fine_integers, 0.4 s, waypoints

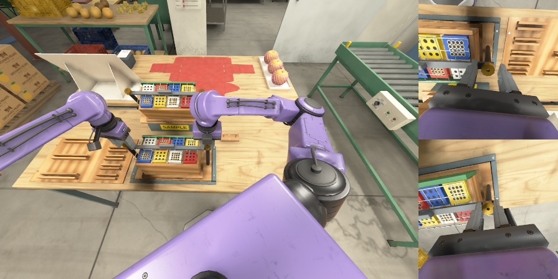R 363 -178 186, 0 0 -100, -51 -86 0, 25. L 537 103 182, 0 0 -100, 65 76 0, 46. Base. Head -31 57. Camera 111 -36 665, 47 -28 -83, -51 -86 0
36323,-17757,18557,-30321,8223,-35,2506,53689,10349,18196,10852,29467,41,4594,0,0,0,-5355,9868

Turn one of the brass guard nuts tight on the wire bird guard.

36370,-17775,18227,-30315,8217,-39,0,53682,10331,18241,10843,29470,42,594,5,-1,-4,-5353,9867
